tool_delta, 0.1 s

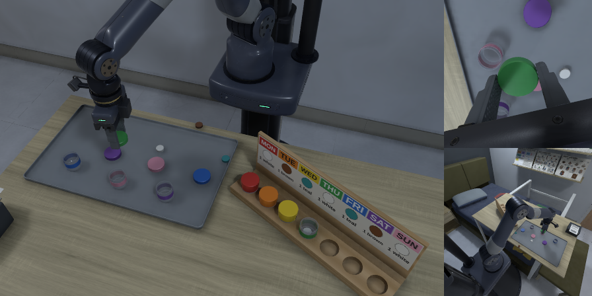R -265 744 723, -1 100 -1, 10 1 100, 44. Base. Camera 871, -1 74 68, 100 1 0

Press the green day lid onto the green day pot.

R448482495500499496492 B500500500
